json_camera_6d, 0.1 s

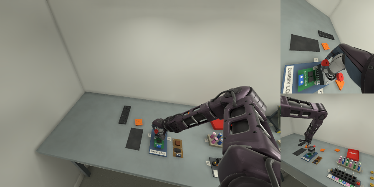R 97 229 723, -1 75 66, -61 -53 59, 12, tips 12 22 105, 13 55 105, 6 37 55, -8 34 50, -18 34 45. Base. Camera 757, 0 -75 -66
{"arm": {"position": [0.097, 0.229, 0.723], "rotation": [-0.789, 0.401, -0.466, -0.615, -0.526, 0.588], "gripper": 0.012, "thumb": [0.012, 0.022, 0.105], "index": [0.013, 0.055, 0.105], "middle": [0.006, 0.037, 0.055], "ring": [-0.008, 0.034, 0.050], "little": [-0.018, 0.034, 0.045]}, "base": [0.000, 0.000, 0.000]}

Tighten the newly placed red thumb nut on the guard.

{"arm": {"position": [0.099, 0.229, 0.723], "rotation": [-0.990, 0.090, -0.104, -0.138, -0.657, 0.741], "gripper": 0.000, "thumb": [0.014, 0.029, 0.103], "index": [0.014, 0.050, 0.104], "middle": [0.006, 0.037, 0.056], "ring": [-0.008, 0.034, 0.050], "little": [-0.018, 0.034, 0.045]}, "base": [0.000, 0.000, 0.000]}
